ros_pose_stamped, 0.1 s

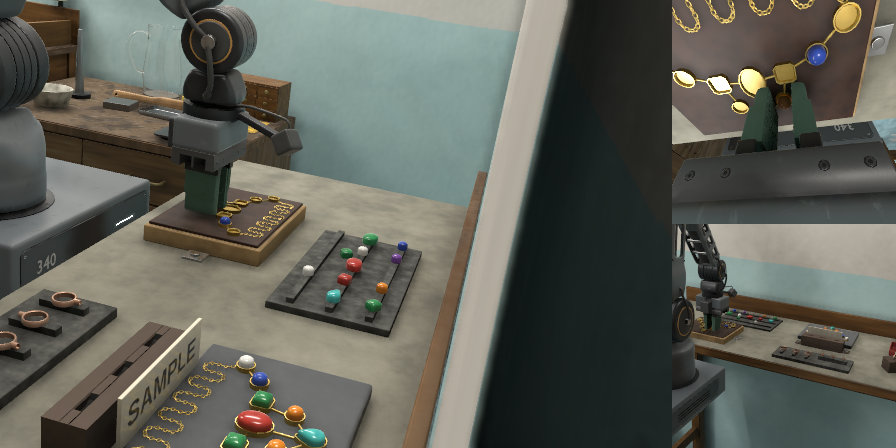R 336 39 880, -1 0 -100, 0 -100 0, 17. Camera 664 -719 1166, -20 92 -34, 96 26 14
pose: {position: {x: 0.3357, y: 0.0389, z: 0.8804}, orientation: {x: -1.000, y: 0.000, z: 0.005, w: 0.002}}
gripper: {position: 0.0169}

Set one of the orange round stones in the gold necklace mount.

pose: {position: {x: 0.3363, y: 0.0384, z: 0.8818}, orientation: {x: -1.000, y: -0.001, z: 0.004, w: 0.000}}
gripper: {position: 0.0253}
